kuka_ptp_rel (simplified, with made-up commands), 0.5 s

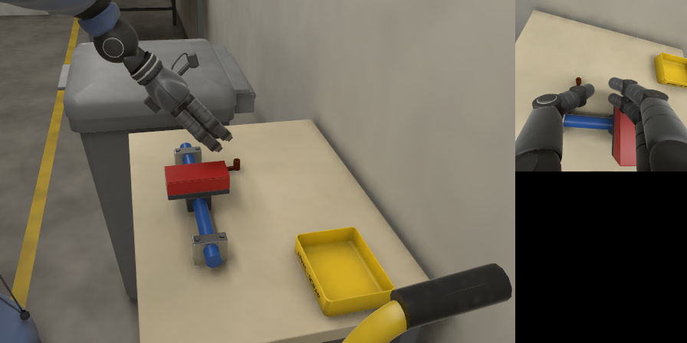R joints 132 27 -122 119 -63 -15 -104, 822 -92 945, 67 -1 -74, 16 -97 17, 23, tips 0 -23 176, 15 22 178, -15 24 178. Torso joints 444. Base. Camera 774 -934 1420, 14 82 -56, 99 -13 5

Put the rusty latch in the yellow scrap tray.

PTP_REL {A1 -4.98, A2 -11.11, A3 -1.75, A4 -7.75, A5 -2.11, A6 -1.44, A7 -1.68}
GRIP(22.3)
SET_thumb({thumb_x 0.0, thumb_y 0.3, thumb_z 0.6})
SET_index({index_x 0.0, index_y 0.5, index_z 0.6})
SET_middle({middle_x 0.0, middle_y -0.4, middle_z -0.2})
SET_base({forward -0.1, left -0.1, turn_left -0.05})
